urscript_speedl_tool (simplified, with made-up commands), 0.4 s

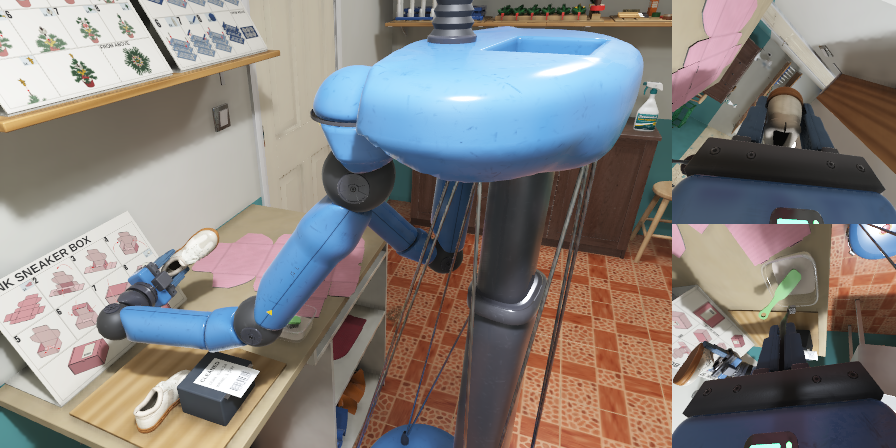R -98 617 976, -49 85 -20, 81 35 -46, 9. L -418 605 990, 27 -3 96, -51 -85 11, 45. Base. Camera 807, -1 46 89, 100 3 0

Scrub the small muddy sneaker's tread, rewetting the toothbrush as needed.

right: speedl(in_tool([0.054, 0.074, 0.108, -0.11, 0.02, -0.29]), a=5)
right: rq_move(255)
left: speedl(in_tool([-0.001, -0.002, -0.001, 0.00, 0.00, 0.00]), a=5)
left: rq_move(159)
set_base([0.000, 0.000, 0.000])
